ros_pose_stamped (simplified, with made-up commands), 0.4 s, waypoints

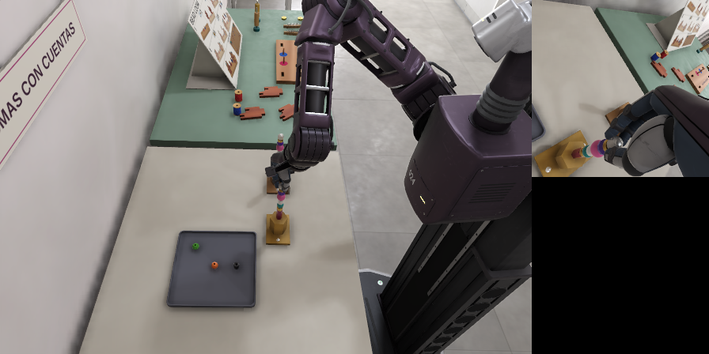R 396 -83 184, -4 14 -99, 29 -95 -14, 6, tips 11 29 104, 21 46 105, 5 49 105, -9 36 47, -18 35 43. Base. Camera 501 466 832, -8 -66 -74, -100 9 3
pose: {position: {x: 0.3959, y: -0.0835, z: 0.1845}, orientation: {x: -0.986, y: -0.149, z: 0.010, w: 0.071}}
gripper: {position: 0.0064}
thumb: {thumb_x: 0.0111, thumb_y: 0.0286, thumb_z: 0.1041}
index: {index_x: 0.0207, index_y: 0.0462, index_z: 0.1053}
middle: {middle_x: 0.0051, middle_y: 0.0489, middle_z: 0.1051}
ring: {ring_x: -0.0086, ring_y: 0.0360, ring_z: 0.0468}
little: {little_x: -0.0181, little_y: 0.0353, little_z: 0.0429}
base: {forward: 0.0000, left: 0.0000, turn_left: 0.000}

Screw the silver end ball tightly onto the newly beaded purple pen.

pose: {position: {x: 0.3961, y: -0.0838, z: 0.1842}, orientation: {x: -0.997, y: 0.008, z: 0.000, w: 0.071}}
gripper: {position: 0.0000}
thumb: {thumb_x: 0.0179, thumb_y: 0.0500, thumb_z: 0.0952}
index: {index_x: 0.0176, index_y: 0.0357, index_z: 0.1010}
middle: {middle_x: 0.0045, middle_y: 0.0383, middle_z: 0.0999}
ring: {ring_x: -0.0088, ring_y: 0.0353, ring_z: 0.0472}
little: {little_x: -0.0177, little_y: 0.0348, little_z: 0.0429}
base: {forward: 0.0000, left: 0.0002, turn_left: 0.000}
